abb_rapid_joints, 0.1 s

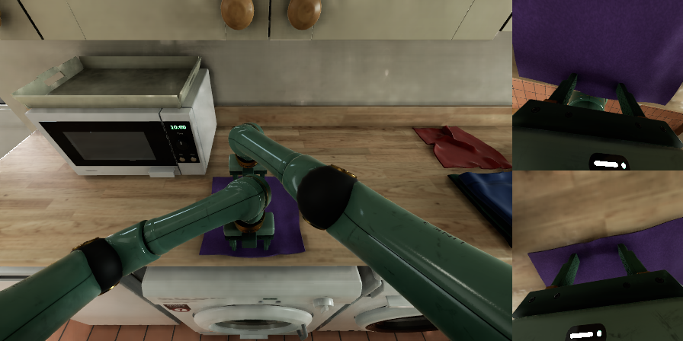R joints 72 -21 -63 12 68 -80 56, 595 24 927, 20 0 -98, 3 -100 1, 72. L joints 45 12 -66 99 93 -132 121, 369 16 926, -1 0 -100, 3 -100 0, 72. Torso joints 425. Base. Head 0 46. Camera 119 0 1464, 70 0 -72, 0 -100 0
T_ROB_R: MoveAbsJ [71.7,-21.0,-62.9,12.2,67.9,-80.1,55.8], vmax, fine, tool0;
T_ROB_R: g_MoveTo 71.8;
T_ROB_L: MoveAbsJ [45.3,11.6,-65.9,99.3,92.7,-132.3,121.1], vmax, fine, tool0;
T_ROB_L: g_MoveTo 72.3;
Set_torso [425.2];
Set_base [0.0,0.0,0.0];
Set_head [0.1,45.8];

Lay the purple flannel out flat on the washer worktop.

T_ROB_R: MoveAbsJ [71.2,-20.3,-63.1,13.6,67.7,-80.5,56.4], vmax, fine, tool0;
T_ROB_R: g_MoveTo 61.8;
T_ROB_L: MoveAbsJ [45.1,11.6,-65.9,99.2,92.2,-132.0,120.8], vmax, fine, tool0;
T_ROB_L: g_MoveTo 62.3;
Set_base [-0.1,0.0,0.0];
